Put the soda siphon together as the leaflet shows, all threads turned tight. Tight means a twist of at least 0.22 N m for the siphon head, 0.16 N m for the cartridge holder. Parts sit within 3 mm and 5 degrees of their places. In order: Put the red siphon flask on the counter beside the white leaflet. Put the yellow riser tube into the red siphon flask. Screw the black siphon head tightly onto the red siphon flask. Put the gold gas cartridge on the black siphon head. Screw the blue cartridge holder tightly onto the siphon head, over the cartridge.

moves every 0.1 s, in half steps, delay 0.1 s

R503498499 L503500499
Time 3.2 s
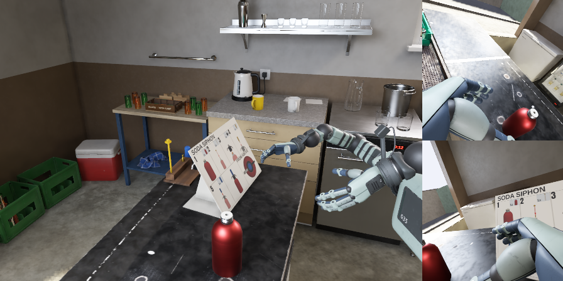C524 R556641524459534415409487538080t513490603i518589604m503590605r489590602e657654583 L565604418437540567558468574081t513510603i518411604m503411605r489410602e649592358

Lt500501500i500498500
Lt500507497i500492496m500495498r500498499
Lt500514493i500486492m500490494r500492496
Lt499517489i500481487m500483488r500488493
Lt500514488i500485489m500487490r500483488
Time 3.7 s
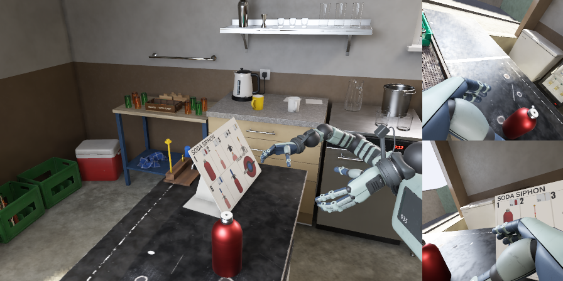C524 R556641524459534415409487538080t513490603i518589604m503590605r489590602e657654583 L565604418437540567558468574081t512523597i518399599m503401599r489403598e649592358

L503498497t499508492i500491492m500491493
Lt500504495i500496495m500494495r500492493
Lm500496497r500496497
Lt501500500i500501501m500499500r500501500
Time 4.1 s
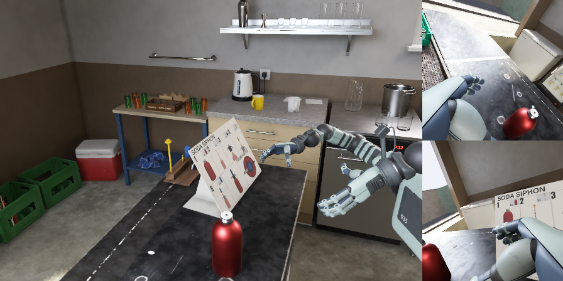C524 R556641524459534415409487538080t513490603i518589604m503590605r489590602e657654583 L565604418437540567558468574081t512531589i518391590m503390591r489390588e649592358

L489506500499500502500i500500501m500499500r500502501
L469520503499502504500t500495504i500503502m500502501
L442536505497504507500t500499502i500502501m500502502
L422548506496504511500t500497503i500504503m500502501
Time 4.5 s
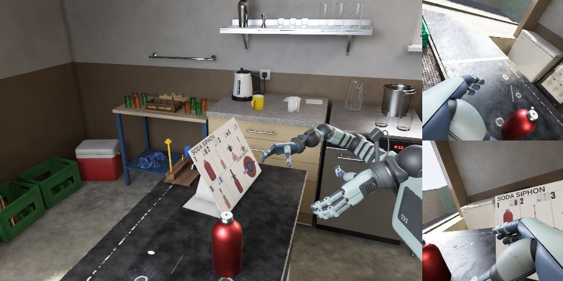C524 R556641524459534415409487538080t513490603i518589604m503590605r489590602e657654583 L558608419437539567560470574081t513528591i518393592m503391592r489392589e644593358

L411556508495506513500t500492505i500506504m500503501
L408556509494506515500t500499500i500501500m500501500
L410560510495506517500t500503498i500497498m500499500
L416564512495508517500
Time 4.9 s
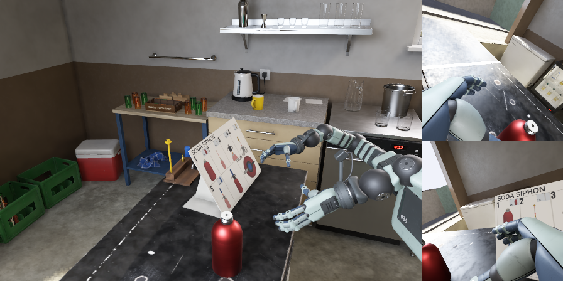C524 R556642524459534415409487538080t513490603i518589604m503590605r489590602e657654583 L538620422436535568566480572081t513526593i518395593m503393593r489392589e631599360

L424574513493508517500
L438584516495506517500
L459596523495506517500e444558501
L483602526495506517500
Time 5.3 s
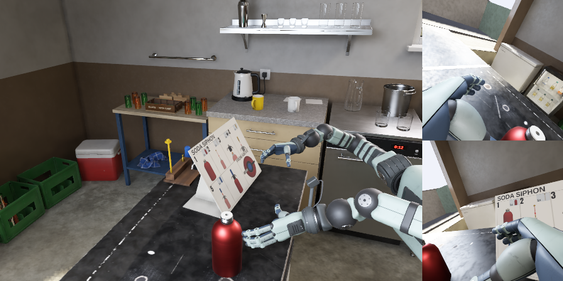C524 R556642524459534415409487538080t513490603i518589604m503590605r489590602e657654583 L524639426435530570571492570081t513529591i518392592m503392593r489392589e619609361

L495598528496506516500
L496588533497504512500
L489568532500502506500
L481546531
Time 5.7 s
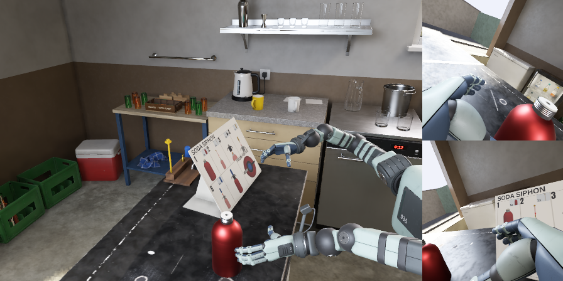C524 R556641524459534415409487538080t513490603i518589604m503590605r489590602e657654583 L522658433435526571574500568081t513529591i518392592m503392593r489392589e610618364

L483522521
hold
hold
hold
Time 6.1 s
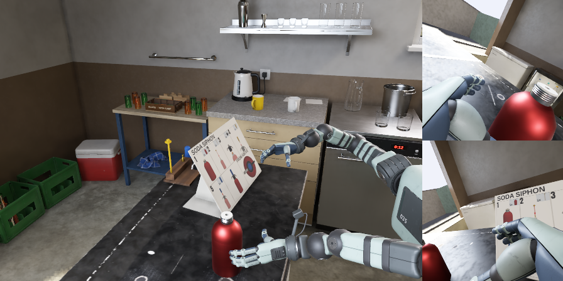C524 R556641524459534415409487538080t513490603i518589604m503590605r489590602e657654583 L520661436435526571574500567081t513529591i518392592m503392593r489392589e607620368

hold
hold
L503496497
hold
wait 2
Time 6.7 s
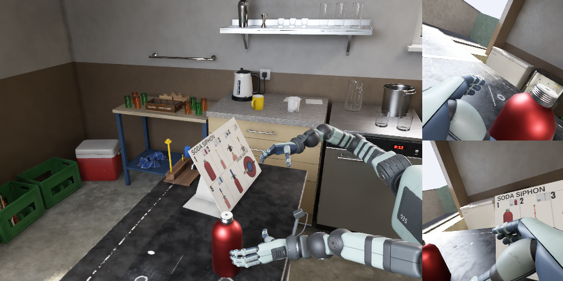C524 R556641524459534415409487538080t513490603i518589604m503590605r489590602e657654583 L520660436435526571574500567081t513529591i518392592m503392593r489392589e608620367

L500500500
L491508512
L482518525
L473520535
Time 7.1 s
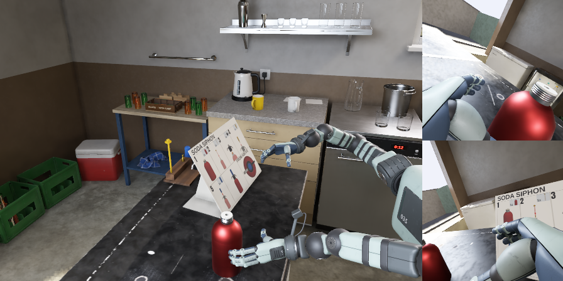C524 R556641524459534415409487538080t513490603i518589604m503590605r489590602e657654583 L518662438435526571574500567081t513529591i518392592m503392593r489392589e605621370

L468518537
L468516537
L470514533
L476510527
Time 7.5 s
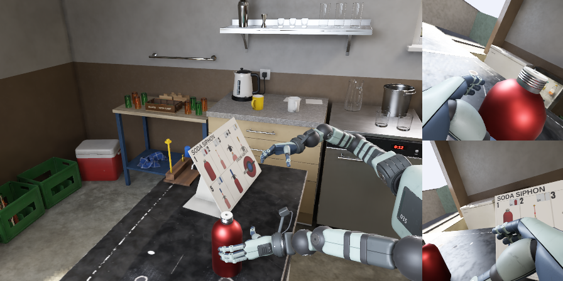C524 R556642524459534415409487538080t513490603i518589604m503590605r489590602e657654583 L510666447435526571574500567081t513529591i518392592m503392593r489392589e600625380

L484506519
L493502508
hold
hold
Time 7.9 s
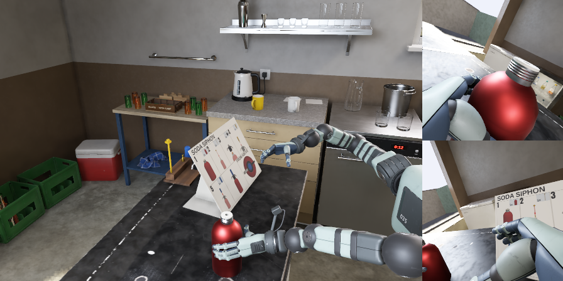C524 R556641524459534415409487538080t513490603i518589604m503590605r489590602e657654583 L508667449435526571574500567081t513529591i518392592m503392593r489392589e598626383

hold
Lt500499501i500503502m500502501r500501501
Lt500495504i500506504m500505504r500504504
hold
Li500505504m500505504r500504504
Li500504503m500505504r500505504
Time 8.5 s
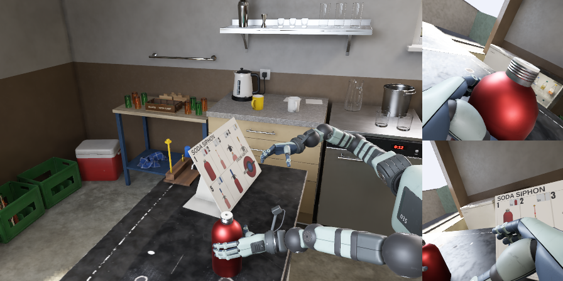C524 R556641524459534415409487538080t513490603i518589604m503590605r489590602e657654583 L508667449435526571574500567081t513525595i518398596m503397597r489395593e598626383

Lt500498501i500504503m500505504r500506504
Lt500498501i500505503m500505503r500507504
Lt500497502i500505503m500506503r500506504
Lt500496502i500503502m500506503r500505503
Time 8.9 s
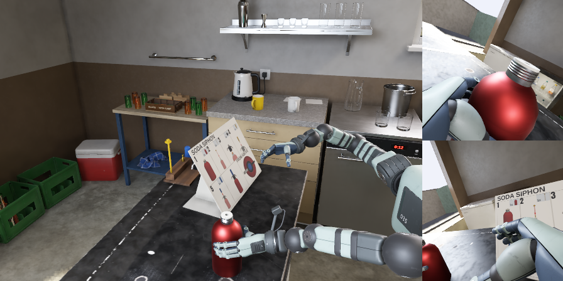C524 R556641524459534415409487538080t513490603i518589604m503590605r489590602e657654583 L508667449435526571574500567081t513522597i518403600m503403601r489403598e598626383

Lt500496503i500499500m500505503r500505503
Lt500496502m500499500r500506503
Lt500497502i500499499r500506502
Lt500497502r500501500
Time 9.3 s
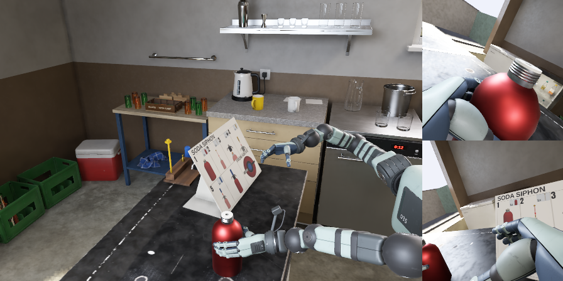C524 R556641524459534415409487538080t513490603i518589604m503590605r489590602e657654583 L508667449435526571574500568081t513517600i518402600m503404602r490408601e598626383

Lt500496502
Lt500495503
Lt500494503
hold
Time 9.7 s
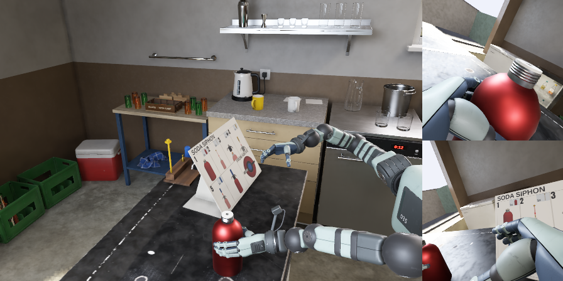C524 R556641524459534415409487538080t513490603i518589604m503590605r489590602e657654583 L508667449435526571574500567081t512513602i518402599m503404602r489407601e598626383

Lt500493502i500503501m500503501
Lt500480504i500510504m500508502r500503501
Lt501466503i500517505m500511502r500505501
Lt501464501i499517504m500512501r500506502
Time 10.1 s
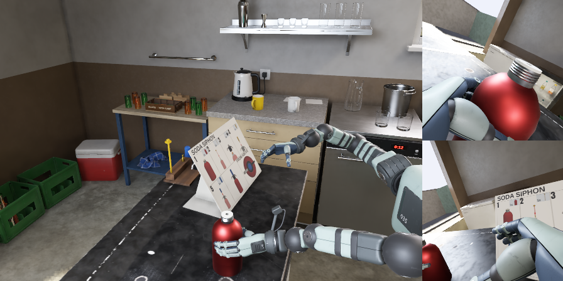C524 R556641524459534415409487538080t513490603i518589604m503590605r489590602e657654583 L508667449435526571574500567081t513506604i518406601m503406603r489407601e598626383

Li499517504r500506502
hold
Lr501507502
hold
R501500496 L501496498
R499508487506504496500 L501484498
R498520473512510492500 L503466497
